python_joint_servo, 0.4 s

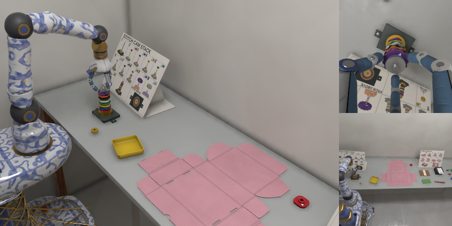R joints 2 1 2 112 0 66 -87, 415 -1 930, 0 0 -100, 5 100 0, 51, tips 0 -34 147, 29 17 147, -29 16 147. Torso joints 384. Base. Camera -276 -1291 1719, 54 64 -54, 77 -63 2
arm.servo_j([0.038, 0.026, 0.037, 1.962, -0.002, 1.157, -1.524])
arm.gripper.move(0.051)
arm.move_thumb(0.000, -0.034, 0.147)
arm.move_index(0.029, 0.017, 0.147)
arm.move_middle(-0.029, 0.016, 0.147)
torso.move(0.384)
base.move(0.000, 0.000, 0.000)

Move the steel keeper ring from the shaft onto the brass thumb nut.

arm.gripper.move(0.034)
arm.move_thumb(0.000, -0.025, 0.147)
arm.move_index(0.021, 0.012, 0.147)
arm.move_middle(-0.020, 0.011, 0.147)
